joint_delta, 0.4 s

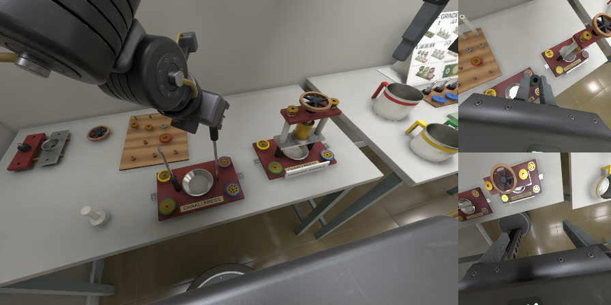R joints -1 147 19 107 -80 58 124, 358 -428 409, 0 0 -100, 0 -100 0, 110. L joints 124 6 -87 126 -70 -7 -4, 430 -59 273, 47 -40 -79, -64 -77 0, 19. Torso joints 666. Base. Camera 124 -19 536, 61 -15 -78, -24 -97 0

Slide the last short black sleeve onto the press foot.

R499500500499500500500500 L458483469521499437517492 B500500500
